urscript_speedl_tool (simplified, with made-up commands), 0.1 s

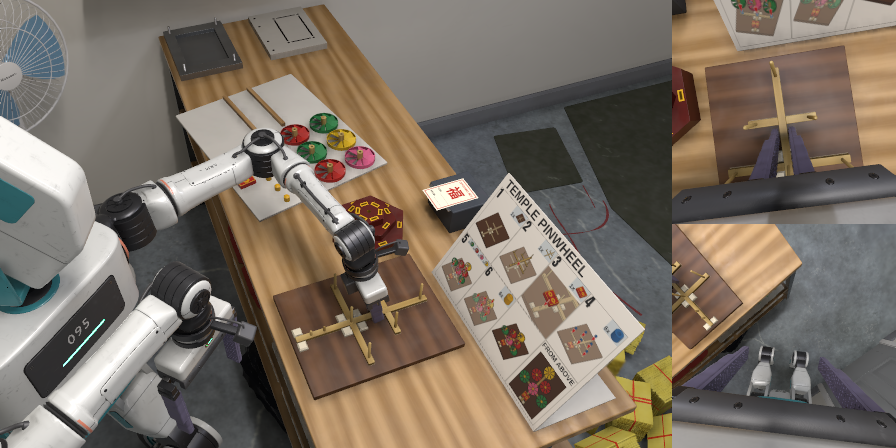R -206 924 511, 0 100 0, -44 0 -90, 128. L 79 1130 809, 19 98 8, 37 0 -93, 19. Base. Camera 1160, 0 73 69, 100 0 0

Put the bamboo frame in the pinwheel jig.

right: speedl(in_tool([0.000, 0.000, 0.000, 0.00, 0.00, 0.00]), a=5)
right: rq_move(0)
left: speedl(in_tool([0.000, 0.000, 0.000, 0.00, 0.00, 0.00]), a=5)
left: rq_move(199)
set_base([0.000, 0.000, 0.00])
